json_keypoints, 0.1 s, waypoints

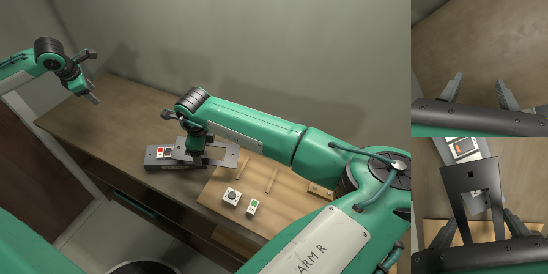R 546 -58 91, 14 5 -99, 94 29 15, 85. L 557 408 146, 33 10 -94, -55 -79 -28, 61. Base. Camera 195 -291 635, 56 34 -76, 48 -88 -4
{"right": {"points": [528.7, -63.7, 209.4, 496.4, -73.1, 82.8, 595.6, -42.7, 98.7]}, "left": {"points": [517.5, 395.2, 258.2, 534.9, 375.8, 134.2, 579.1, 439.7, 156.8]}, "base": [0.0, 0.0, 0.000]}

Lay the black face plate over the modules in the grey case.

{"right": {"points": [520.4, -14.5, 211.9, 491.4, -26.4, 87.0, 577.2, 9.3, 98.8]}, "left": {"points": [517.7, 394.9, 259.1, 535.2, 375.3, 135.2, 579.3, 439.2, 157.8]}, "base": [-0.3, 0.3, 0.001]}
